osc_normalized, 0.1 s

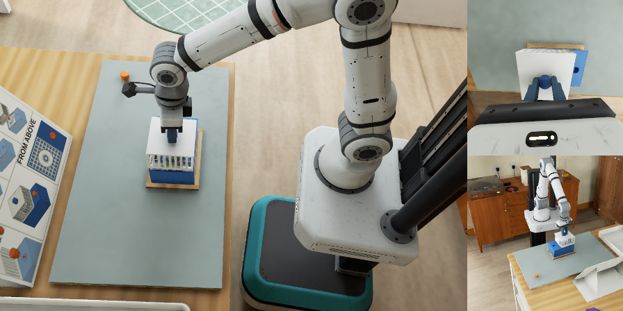R 510 59 982, 3 4 -100, 24 -97 -3, 24. Base. Camera 339 610 1816, 2 -53 -85, -99 -15 7

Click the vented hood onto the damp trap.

[-0.006, -0.012, -0.006, 0.000, 0.000, 0.000, 0.99, 0.000, 0.000, 0.000]
